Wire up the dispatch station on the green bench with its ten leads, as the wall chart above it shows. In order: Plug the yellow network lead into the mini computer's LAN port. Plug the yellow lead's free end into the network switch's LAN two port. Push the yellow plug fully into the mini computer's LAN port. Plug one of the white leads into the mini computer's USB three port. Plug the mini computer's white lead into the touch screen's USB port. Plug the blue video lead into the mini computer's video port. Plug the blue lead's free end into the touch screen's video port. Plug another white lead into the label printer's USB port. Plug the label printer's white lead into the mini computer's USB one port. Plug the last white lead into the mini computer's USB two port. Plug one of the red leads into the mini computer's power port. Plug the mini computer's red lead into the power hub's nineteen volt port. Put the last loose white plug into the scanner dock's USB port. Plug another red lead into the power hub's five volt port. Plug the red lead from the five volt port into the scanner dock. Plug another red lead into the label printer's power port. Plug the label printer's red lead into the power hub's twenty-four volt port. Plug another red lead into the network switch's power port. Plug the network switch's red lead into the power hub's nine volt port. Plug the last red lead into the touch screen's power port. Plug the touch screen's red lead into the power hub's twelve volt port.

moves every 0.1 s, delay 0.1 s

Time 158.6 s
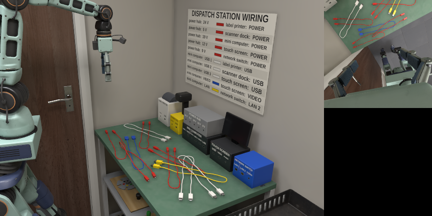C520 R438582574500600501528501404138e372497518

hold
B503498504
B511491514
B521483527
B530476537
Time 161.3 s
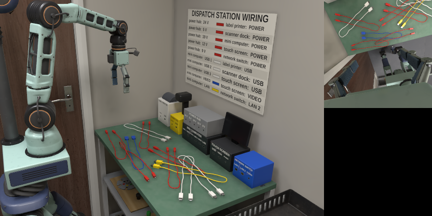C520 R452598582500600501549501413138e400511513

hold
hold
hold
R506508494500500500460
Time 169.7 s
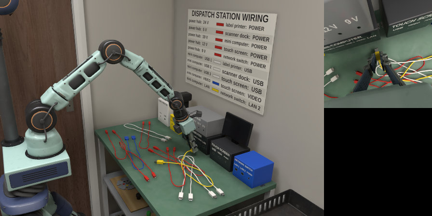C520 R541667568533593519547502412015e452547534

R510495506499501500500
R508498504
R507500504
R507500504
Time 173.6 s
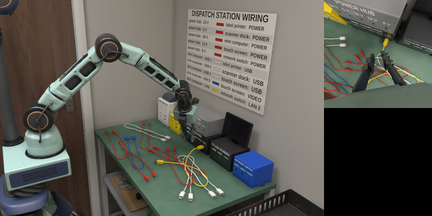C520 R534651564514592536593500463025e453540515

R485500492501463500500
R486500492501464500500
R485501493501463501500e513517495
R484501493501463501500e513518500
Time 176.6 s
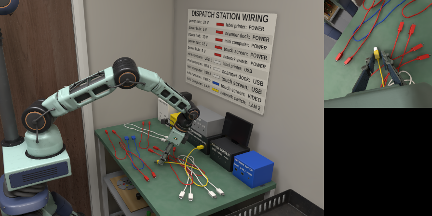C520 R503675550458591509521500598025e468562510

R500502500500500500475
R500501500
R500500499
hold
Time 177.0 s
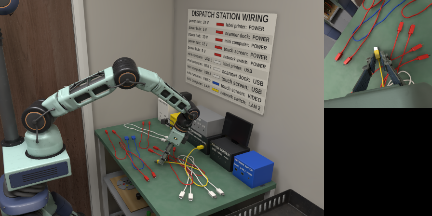C520 R503675551459591509521500598015e468562510

hold
hold
hold
R501488500
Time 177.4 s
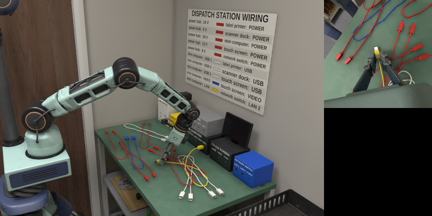C520 R503675550458591509521500598015e468562510

R504475498500502500500
R510464493500509500500
R517459489500518500500
R523463483500524501500
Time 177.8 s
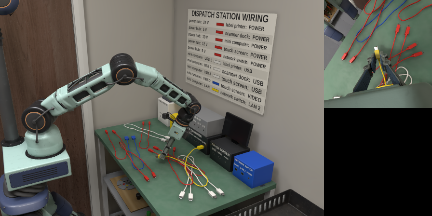C520 R505665549460591511527500596015e466557508

R527471480500528501500
R528481478500530501500
R529486478500532500500
R529490478500533500500
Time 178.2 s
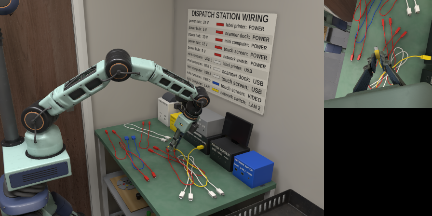C520 R516652541466590526563501578015e463553500

R527493479501533500500
R527496479500533499500
R526497479500534499500
R526498480500534499500
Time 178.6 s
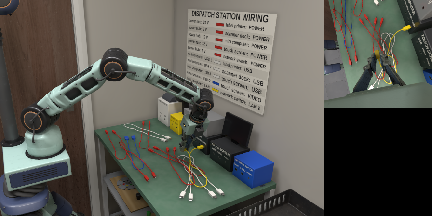C520 R529648532483590540593501538015e461550493

R526499481500533500500
R526500481500533500500e494492501
R527503480500534499500
R527504480500534499500
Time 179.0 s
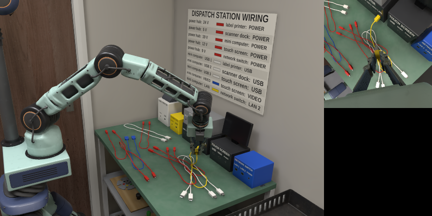C520 R540648523505590544599501487015e458547491

R528505480500533499500
R529508481499532499500
R531511482499531500500
R534514482500529500500
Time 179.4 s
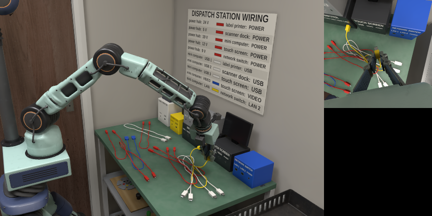C520 R553650514526590536581501441015e457546493

R537518483500527499500
R537525489499520499500
R534528497499512499500
R525526502499506499500
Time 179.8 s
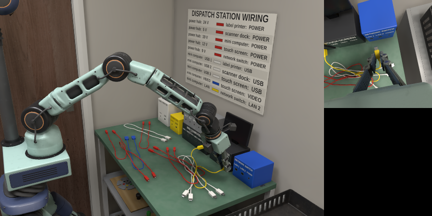C520 R568658508537590524552501415015e465555499

R514518503
R505508503
hold
hold
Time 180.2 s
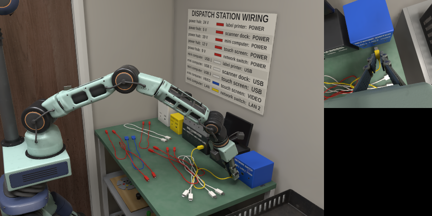C520 R576666508539590521548500412015e470565501

R500500500
hold
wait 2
R503500501
R506499502
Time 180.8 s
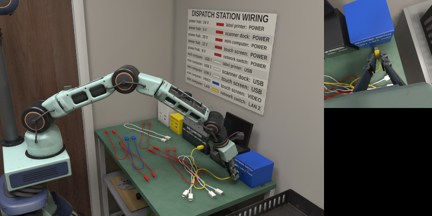C520 R576666509539590521548500412015e470565501

R507500503
R507500503
R507500504
R508500504
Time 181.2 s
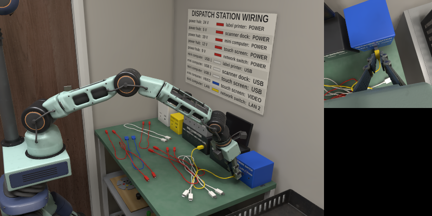C520 R579666510539590521548500412015e471568502

R505501503
hold
hold
R504501502
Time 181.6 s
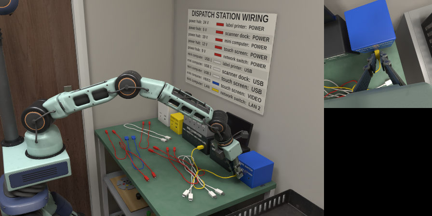C520 R580666511539590521548500412015e472570502

R506500504
R508500505
R509501505
R509501505
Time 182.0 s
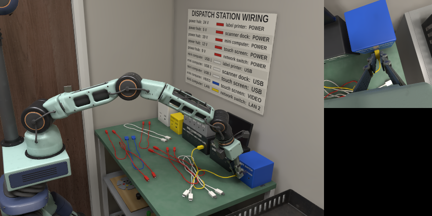C520 R581666511538590521548500412015e473572503

hold
hold
R502500501
R499500499
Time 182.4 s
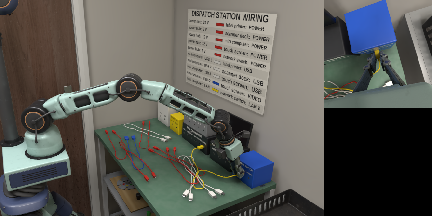C520 R582666511538590521548500412015e473573503

R498500499
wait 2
R499500500
R500500500500500500514
R500500500500500500506
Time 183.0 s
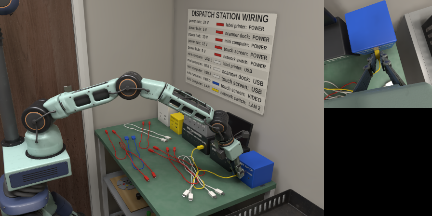C520 R581666511539589521548500412015e472571502

hold
hold
hold
hold
R496491500
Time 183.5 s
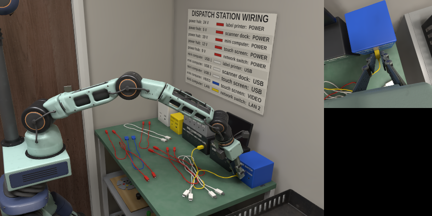C520 R581666511539589521548500412021e472571502

R491481501500500500505
R483471511
R476469523500500501500
R472473537500500501497
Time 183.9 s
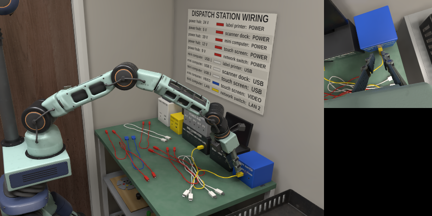C520 R576657514540589521548500412026e469563503

R471482544499500501500
R471490548
R472494548e482481530
R472498549500500502500
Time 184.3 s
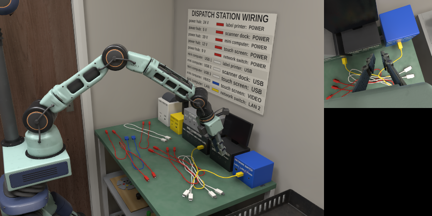C520 R563650534539590521548500412023e459548513

R473503549
R472508549
R473511548499499501500
R477513543
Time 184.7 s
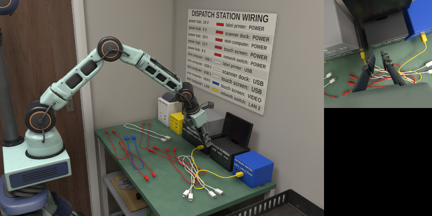C520 R551652555538590521548500412023e452543526

R482514537
R490514524
R497513512
R500508505
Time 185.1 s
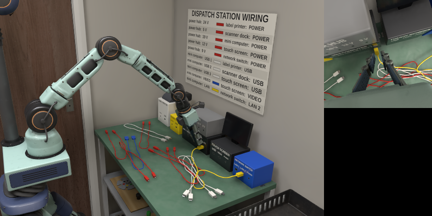C520 R545658569537591520548500412023e449544535

hold
hold
hold
hold
hold
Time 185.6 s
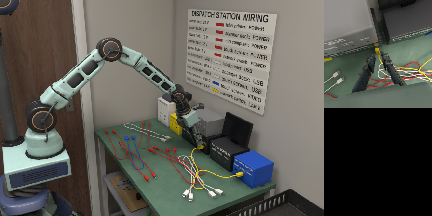C520 R545659569537591520548500412023e449545536

hold
R503508502
R506516504
R507519505
R506515504
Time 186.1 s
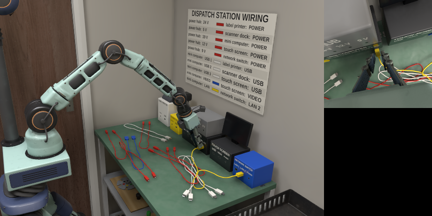C520 R546664571537591520548500412023e451548537

R503508502
hold
hold
R500500500500501500477
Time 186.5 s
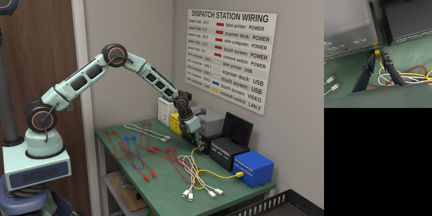C520 R547667571537591520548500412023e454551538

hold
hold
hold
hold
hold
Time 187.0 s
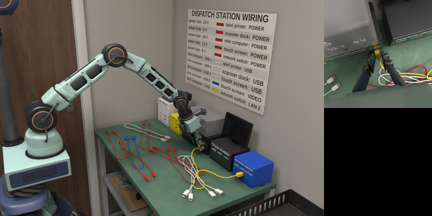C520 R547667571537591520547500412023e454551538

hold
hold
hold
hold
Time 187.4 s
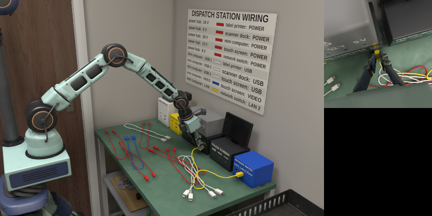C520 R547667571537591520547500412015e454551538

hold
hold
R503500501
R505500503
R508500504
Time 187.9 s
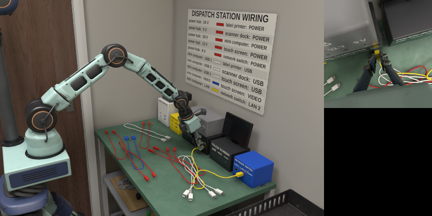C520 R548667571537591520548500412015e454551538

R510500505
hold
R506500503
hold
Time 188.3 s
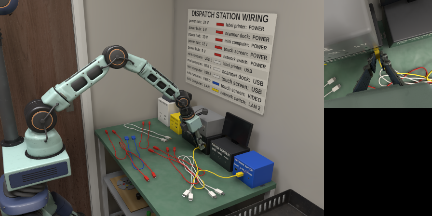C520 R549667572536591520548500412015e454553539

hold
R502500501
R498500499
hold
R498500499
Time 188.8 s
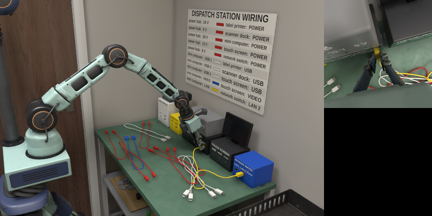C520 R549667572537591520547500412015e454552538

hold
hold
R499500499
R500500500500500500514
R500500500500500500506
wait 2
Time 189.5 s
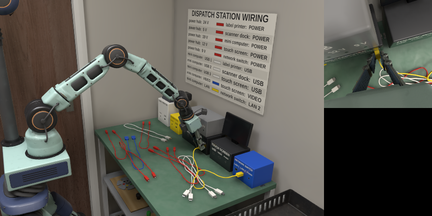C520 R549667572538590520547500412021e454552538

hold
hold
R495491496
R490481491500501500504
R487471480500506500500
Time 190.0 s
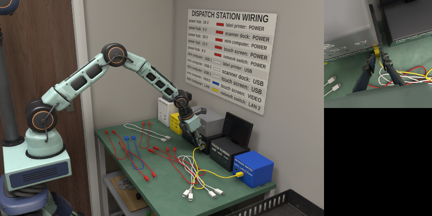C520 R547664571538590520547500412021e453550538

R488470470500513501500
R492474463500520501497
R497481460500524500500
R501487461500526500500
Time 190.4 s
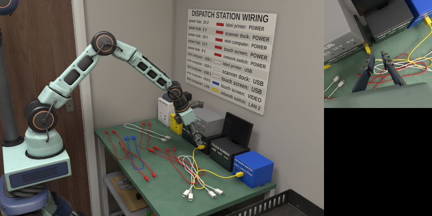C520 R543652557541590512527501404023e444540536

R503490460499528501500e489503522
R504492461499529501500e493509525
R505495464499529500500
R506497463499529500500
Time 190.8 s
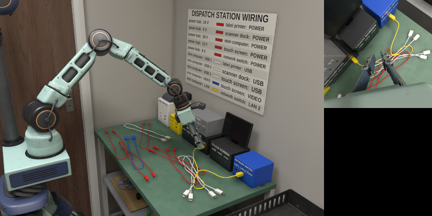C520 R544648540542591495485501401022e439540543

R505499463499529500500
R505501463499528500500
R505503463499528500500
R506505460499528500500
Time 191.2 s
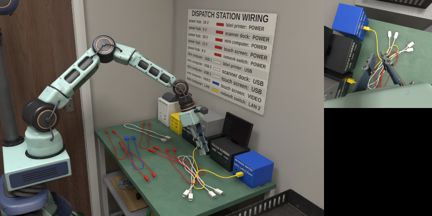C520 R547648524535591477444500417022e442547551

R506508459499526500500
R506511457500525500500
R507514455500522499500
R506519458500515499500
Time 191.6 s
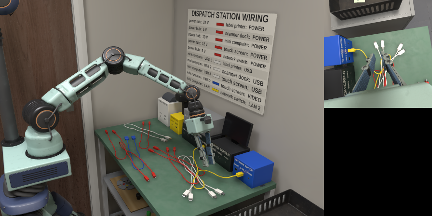C520 R549652506523591466417500445022e451559551

R504524464499508500500
R502523478499503500500
R501517492
R500509499500500499500
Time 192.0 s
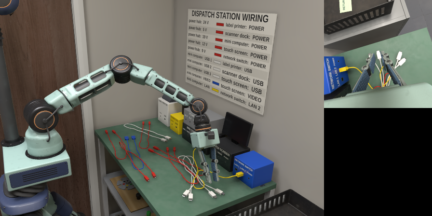C520 R551661493519591462411500455022e460567545

hold
hold
hold
hold
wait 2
